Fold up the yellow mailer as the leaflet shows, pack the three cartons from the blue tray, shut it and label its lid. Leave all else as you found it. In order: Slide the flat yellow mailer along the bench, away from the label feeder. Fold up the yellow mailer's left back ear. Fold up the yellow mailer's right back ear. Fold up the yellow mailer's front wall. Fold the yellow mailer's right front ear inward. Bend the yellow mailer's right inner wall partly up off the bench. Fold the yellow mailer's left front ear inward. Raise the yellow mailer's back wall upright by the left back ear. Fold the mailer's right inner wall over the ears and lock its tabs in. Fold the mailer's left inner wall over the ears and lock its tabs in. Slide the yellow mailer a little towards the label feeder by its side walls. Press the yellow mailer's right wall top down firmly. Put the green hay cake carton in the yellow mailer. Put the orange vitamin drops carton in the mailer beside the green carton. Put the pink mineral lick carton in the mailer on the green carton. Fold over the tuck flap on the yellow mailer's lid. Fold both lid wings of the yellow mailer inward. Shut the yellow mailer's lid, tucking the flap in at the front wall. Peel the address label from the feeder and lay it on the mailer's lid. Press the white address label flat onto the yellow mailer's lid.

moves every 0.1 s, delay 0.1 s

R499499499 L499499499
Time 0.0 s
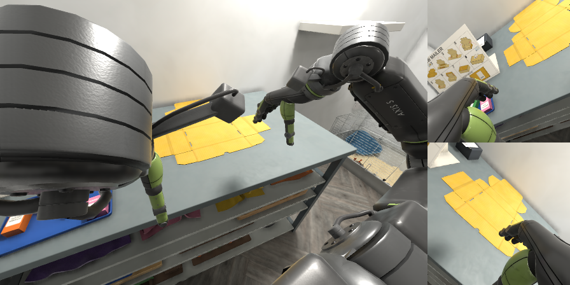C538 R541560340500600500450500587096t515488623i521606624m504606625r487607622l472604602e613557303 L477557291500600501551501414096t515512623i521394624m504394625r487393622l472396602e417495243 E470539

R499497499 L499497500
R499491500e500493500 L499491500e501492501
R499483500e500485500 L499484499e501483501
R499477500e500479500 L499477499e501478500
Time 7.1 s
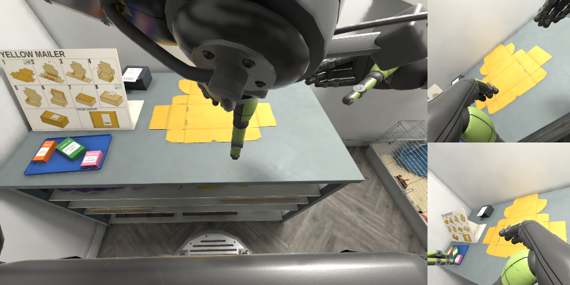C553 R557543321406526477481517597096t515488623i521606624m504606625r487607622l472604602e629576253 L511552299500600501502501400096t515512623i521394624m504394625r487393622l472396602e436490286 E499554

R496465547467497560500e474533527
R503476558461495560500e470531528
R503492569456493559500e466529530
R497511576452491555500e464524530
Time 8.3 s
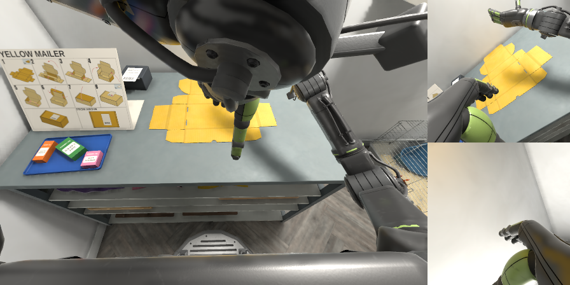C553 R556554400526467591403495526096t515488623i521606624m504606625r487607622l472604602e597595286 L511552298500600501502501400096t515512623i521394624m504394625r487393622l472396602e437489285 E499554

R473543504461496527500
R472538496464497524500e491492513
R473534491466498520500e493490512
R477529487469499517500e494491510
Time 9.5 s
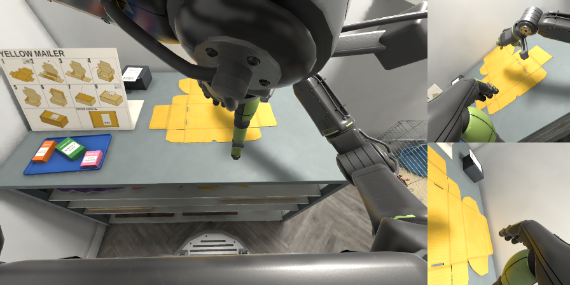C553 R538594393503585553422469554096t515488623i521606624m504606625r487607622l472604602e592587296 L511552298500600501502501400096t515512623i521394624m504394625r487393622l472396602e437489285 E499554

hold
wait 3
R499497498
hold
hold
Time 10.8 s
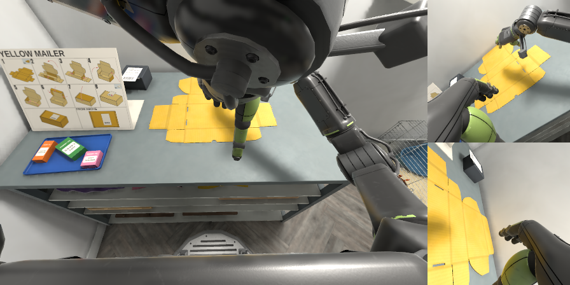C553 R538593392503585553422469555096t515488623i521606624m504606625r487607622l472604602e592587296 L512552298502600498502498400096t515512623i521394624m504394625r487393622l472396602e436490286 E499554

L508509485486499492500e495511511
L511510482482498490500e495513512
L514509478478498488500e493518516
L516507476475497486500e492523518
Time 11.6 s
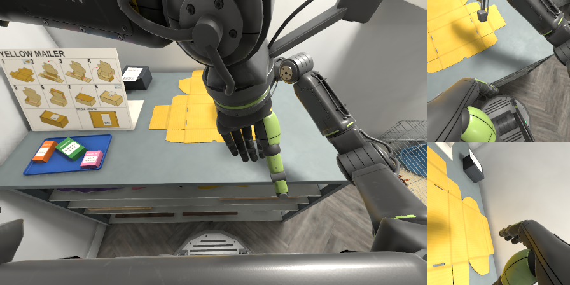C553 R538593392503585553422469555096t515488623i521606624m504606625r487607622l472604602e592587296 L526558279537573442498438421096t515512623i521394624m504394625r487393622l472396602e431506298 E499554

L521474484460488481500e488542518
L520468493457486481500e487545515
L518464505454483482500e487548512
L514461520452481483500e487552509
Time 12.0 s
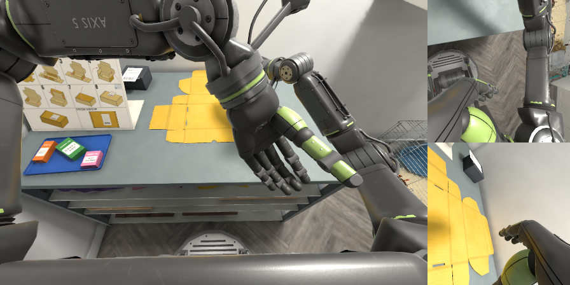C553 R538593392503585553422469555096t515488623i521606624m504606625r487607622l472604602e592587296 L537545271563515423485406469096t515512623i521394624m504394625r487393622l472396602e427524306 E499554

L509463535450480484500e486553505
L504470550448479485500e487557502
L499480564446478487500e487557497
L492495574445477489500e488555492
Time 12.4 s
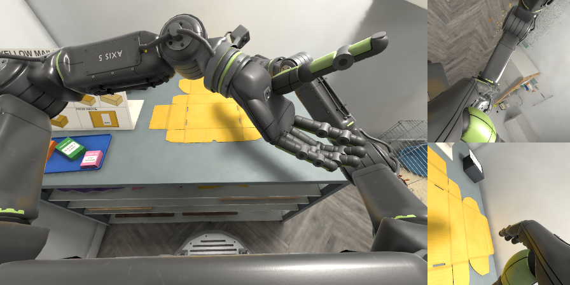C553 R538593392503585553422469555096t515488623i521606624m504606625r487607622l472604602e592587296 L542527287577449461461414533096t515512623i521394624m504394625r487393622l472396602e421546308 E499554

L485513582444476491500e487555487
L479532584444477493500
L472549585443477494500
L465563584443475495500
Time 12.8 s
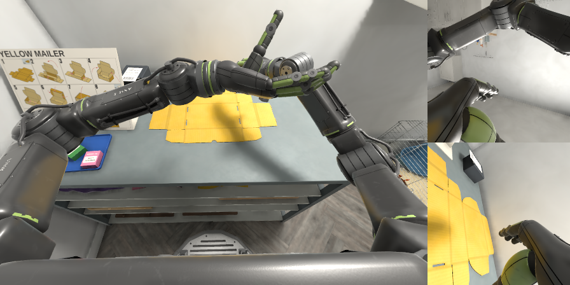C553 R538593392503585553422469555096t515488623i521606624m504606625r487607622l472604602e593587296 L537532326569439540433468567096t515512623i521394624m504394625r487393622l472396602e416570303 E499554

L457570580445473495500
L452564572451472495500e498533481
L448552564458472495500e503525486
L447538554464474495500e506518491
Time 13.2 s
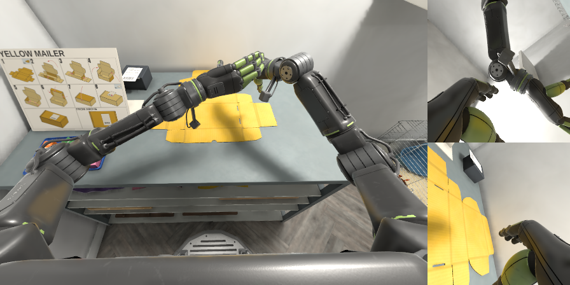C553 R538593392503585553422469555096t515488623i521606624m504606625r487607622l472604602e593587296 L517562364537493593410522537096t515512623i521394624m504394625r487393622l472396602e412587294 E499554

L447526545470477495500e508512496
L450519537473479495500e510509499
L452514529475481494500e511506501
L457513521478483494500e510505502
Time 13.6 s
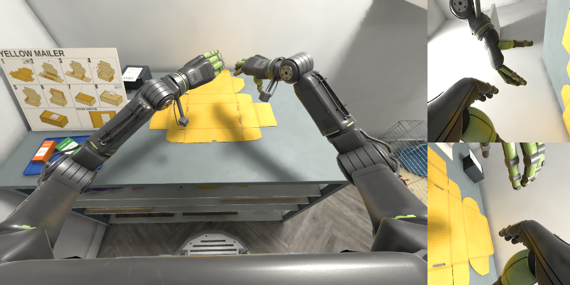C553 R538593392503585553422469555096t515488623i521606624m504606625r487607622l472604602e593587296 L493579385504539592408536489096t515512623i521394624m504394625r487393622l472396602e415593291 E499554

R500499499 L462513514479486494500e510504502
L467513508480489493500e509503502
L473512503483491493500e508503502
L478512500485493495500e507503502
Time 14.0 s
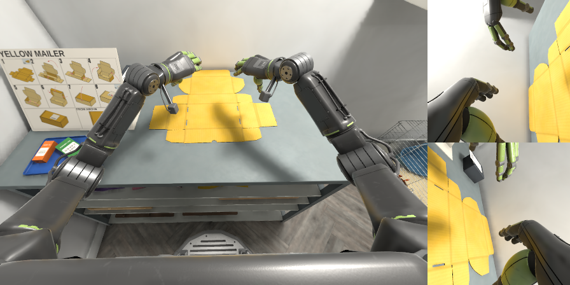C553 R538593392503585553422469555096t515488623i521606624m504606625r487607622l472604602e593587296 L475587391492568573417536457096t515512623i521394624m504394625r487393622l472396602e419595291 E499554

L483510498487494495500e506501502
L487507497489496496500e505500502
L491505497492497497500e504500501
L494503498495498498500e503500501
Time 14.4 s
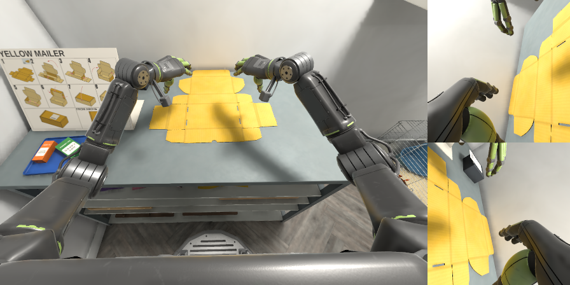C553 R538593392503585553422469555096t515488623i521606624m504606625r487607622l472604602e593587296 L467593390492582557424532443096t515512623i521394624m504394625r487393622l472396602e421596292 E499554

hold
hold
hold
hold
hold
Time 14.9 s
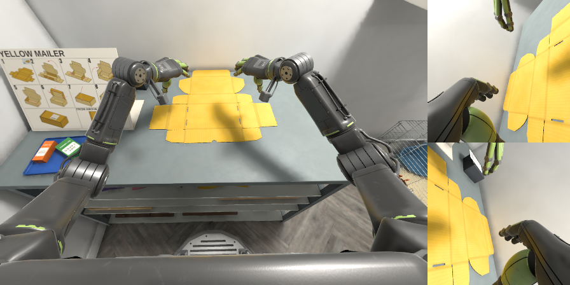C553 R538594392503585553422469555096t515488623i521606624m504606625r487607622l472604602e593587296 L466594390493585553426531440096t515512623i521394624m504394625r487393622l472396602e421596292 E499554

L500498498
L500497498
hold
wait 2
R503507508t500509501i500491501m500491500r500491500l500493504 L496507507t500491501i500509501m500509500r500510500l500507504
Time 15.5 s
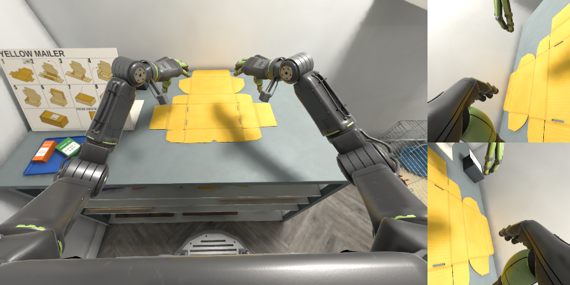C553 R538594392503585553422469555096t515488623i521606624m504606625r487607622l472604602e593587296 L466593390493585553426531440096t515512623i521394624m504394625r487393622l472396602e421596292 E499554

R506515516t500512501i500488501m500488500r500488500l500491505 L493516516t500489501i500512501m500512500r500512500l500509505
R507519519t500512501i500486501m500488500r500488500l501491504 L492519520t500488501i500514501m500512500r500512500l501509504
R507518520t500512500i500489500m500488500r500488500l501490504 L492518519t500488500i500511500m500512500r500512500l501510504
R507517519t500513500i500488500m500488500r500488500l500491503 L491518518t500488500i500512500m500512500r500512500l501509503
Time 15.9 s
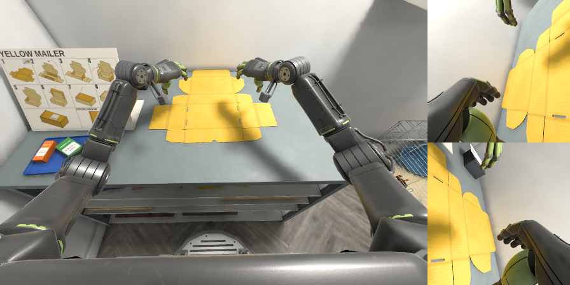C553 R540599398503585553422469555081t515499624i521594625m504595625r488596622l472596607e590587297 L464599396493585552426531440081t515502624i521406625m504405625r488404622l472404607e423595293 E499554

R507516518t500513500i500489500m500488500r500488500l500490502 L491518518t500488500i500511500m500512500r500512500l500510502
R507517519500500499500t500506500i500495500r500493500l500494501 L492517519t500494500i500505500r500506500l500506501
R508518519t500509500i500497500m500498500r500494500l500494500 L492518519t500491500i500503500m500502500r500505500l500506500
R508517519t500502500i500496500m500496500r500496500 L492518519t500497500i500504500m500504500r500504500l500503500
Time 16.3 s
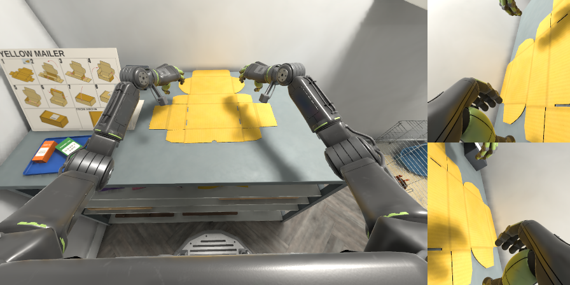C553 R544608407504585553422469555054t515512624i521581626m504582625r488582622l473584610e585585300 L460608404493585552426531440055t515489624i521419626m504418625r488418622l473416610e425593296 E499554

R507516517t500503500m500496500l500497500 L493517517t500497500m500504500r500504500l500503500
R503508510t500507499i500494499l500498500 L495509509t500493499i500505499l500502500
R501502502t501520496i500489498m500494499 Lt501481497i500510499m500506499
Rt500499500i500501500m500499500 Lt500496500i500503500m500502500
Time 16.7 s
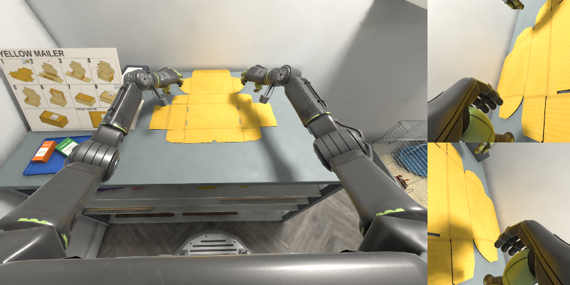C553 R546615414504585552422470555046t515517624i521577625m504578625r488578622l472581610e578583304 L457615411493585552426531441046t515484624i521423625m504422625r488422622l473419610e429589299 E499554

Rt500494501 L500498498t500505501i500497501m500499500
Ri500506501 L500499499
Li500496500m500498500
R500500499 L500500499
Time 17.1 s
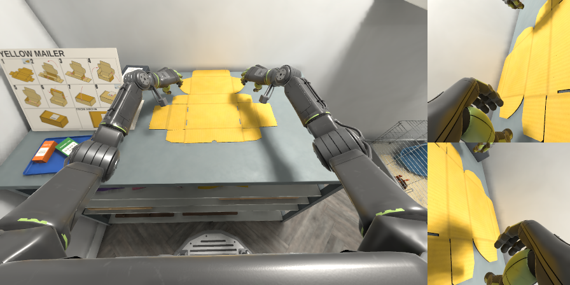C553 R547615415504585553422469555044t515518624i521577625m504577625r488578622l472580610e578583304 L457615412493585553426531441043t515481624i521424626m504423625r488422622l473420610e429589299 E499554

R501508499 L499509501
R503517500 L498518502
R503521501 L498521502
R502519501 L499519501
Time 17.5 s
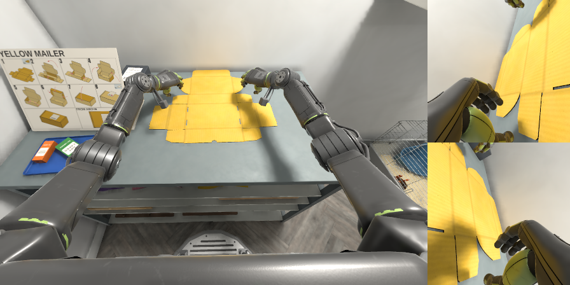C553 R547619415504585553422470555045t515517625i521577625m504577625r488578622l472580610e577584304 L456619413493585553426531441045t515483625i521423625m504422625r488422622l473420610e431589300 E499554

R501515499 L499514500
R500511498 L499510499
R500505498 L500505498t500501500
hold
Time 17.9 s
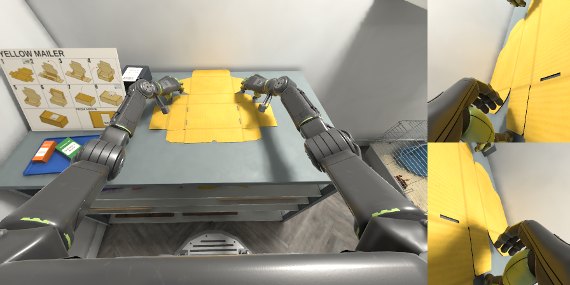C553 R548627416504585553422469555045t515517624i521577625m504577625r488578622l472580610e573584305 L456626414493584553426531441045t514482624i521423625m504422625r488422622l473420610e433589300 E499554

Lt502503500
Rt501498500
R499501498 Lt503504500
R496501498 L504503499
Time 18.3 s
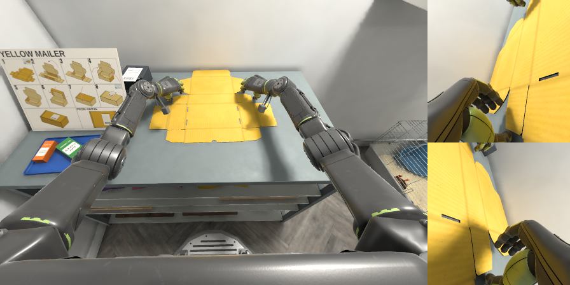C553 R548627416504585553422470555044t514518624i521577625m504577625r488578622l472580610e573584305 L456626414493584553426531441044t513482624i521423625m504422625r488422622l473420610e433588301 E499554

R492500498t502497500 L508503498500500499500t504504501
R489500498 L510503498
R489500498t504499500 L510503498t507501501
R493500498 L507503497
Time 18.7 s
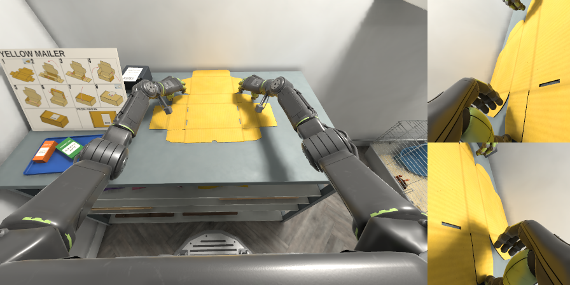C553 R545627416504585553422470555047t513515624i521577625m504577625r488578622l472580610e572585305 L458626414493584553426531441048t511486624i521423625m504422625r488422622l473420610e434589301 E499554

R497499498 L504503497t509499501
R498497498t505502501 L502501497t510498501
R498495498t506503501 L502498497
R498494498t506504501 L502497497t511497500
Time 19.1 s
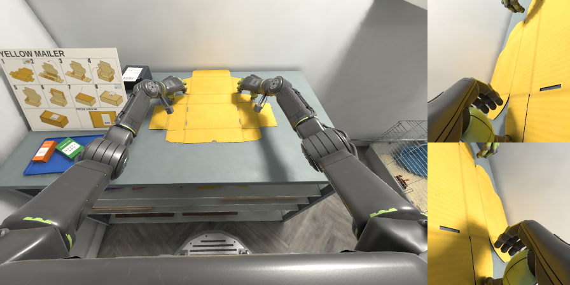C553 R544626416504585553422470555050t513512624i521577625m504577625r488578622l472580610e572585305 L460626414493584553426531441049t512487625i521423625m504422625r488422622l473420610e435589301 E499554

R498493498t505506500 L502496497t510496500
R498494497t504508500 L503496497t508495499
Rt504509499 Lt506493499
Rt504510499 Lt505492499
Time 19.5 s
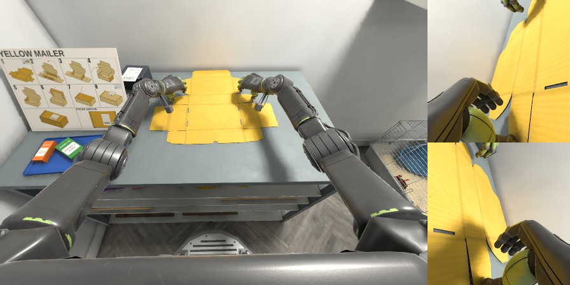C553 R545625416505585553422470555051t515511625i521577625m504577625r488578622l472580610e573585305 L460625414493585553426531441051t517489625i521423625m504422625r488422622l473420610e434589300 E499554

Rt505511499 Lt504490499
Rt505511499 Lt504489499
R496497493t505512499 L503498493t503488499
R496497487t505512499 L503497487
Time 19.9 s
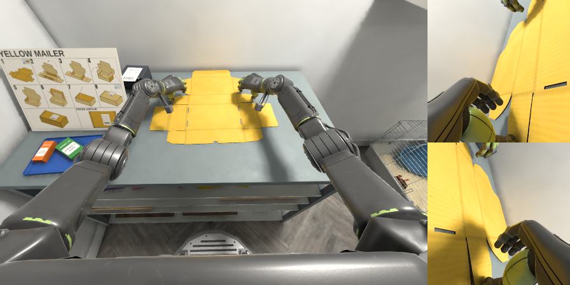C553 R545625415505585553422470555049t514513625i521577625m504577625r488578622l472580610e573585304 L460625413493584553426531441050t516488625i521423625m504422625r488422622l473420610e434589300 E499554

R497498478500501501500t506512499 L504497479t504488499
R497498471t506512499 L504497472t505488499
R496498467 L504498468t505488499
R496498466t507512498 L504498467499501499500t506488499
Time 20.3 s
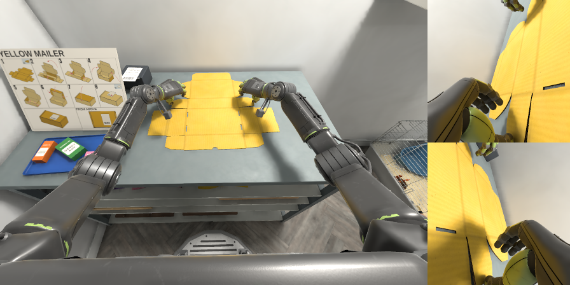C553 R545625406505585553422470556047t514515625i521577625m504577625r488578622l472580610e582591298 L459625404492584553426531441048t514486624i521423625m504422625r488422622l473420610e428597294 E499554

R496498466t507512498 L505498467
R496498467e520511479 L505498467t507488498
R496498467e518509480 L505499467
R496499466499501502500t508512498 L505499468t508487498
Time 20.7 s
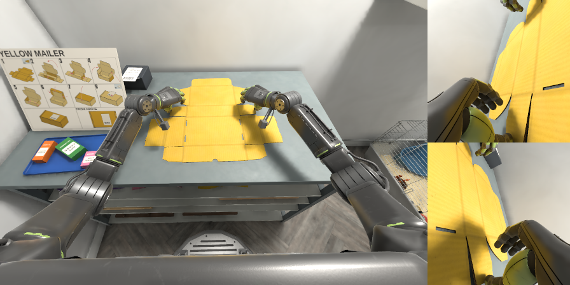C553 R545624392506584553422470555046t514516624i521577625m504577625r488578622l472580610e592597288 L460624391493585553425530441047t513485624i521423625m504422625r488422622l473420610e422605283 E499554

R496498466 L505498468
R496499466 L505498467
R496498466 L505498467t509487499
R496499466t509512499 L505499466500501499500
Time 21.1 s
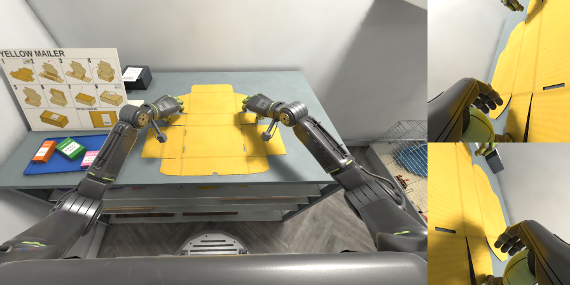C553 R545624379506585553423470556046t514516624i521577625m504577625r488578622l472580610e599601279 L460625378493585553425530441047t513485624i521423625m504422625r488422622l473420610e417610273 E499554

R496499466 L505499466
R496498466 L505498467t509487498
R495498466500501502500 L504498467t510487498
R496498466t510513498 L505499467
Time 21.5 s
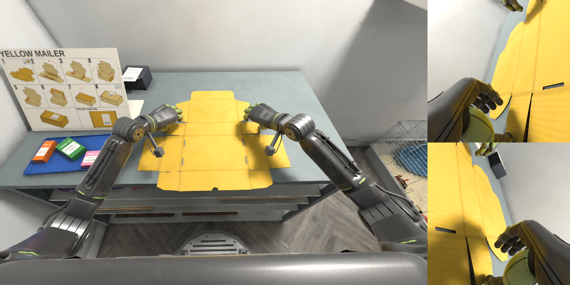C553 R546624365506585553423470556046t514516624i521577625m504577625r488578622l472580610e605603269 L460624364493584553425530442046t514484625i521423625m504422625r488422622l473420610e412614263 E499554

R496499466 L505499468e497507476
R496498468 L505498469e498507476
R496499473 L505498474e498504480
R496499480t510514498 L505499480t510487498e498503486
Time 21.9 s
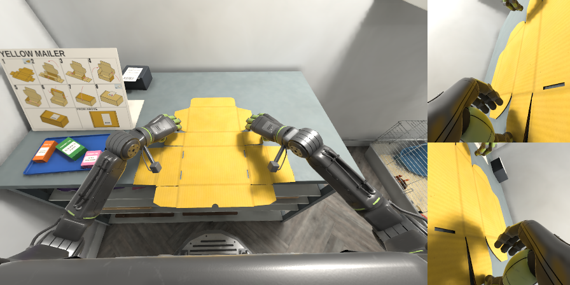C553 R546624352506585553423470556046t514515624i521577625m504577625r488578622l472580610e609605259 L460625352493584553425530442046t514484625i521423625m504422625r488422622l473420610e410616253 E499554

R495499488 L504499488e500502492
Rt511514498 Le501502497
Lt510487497
Lt510487497
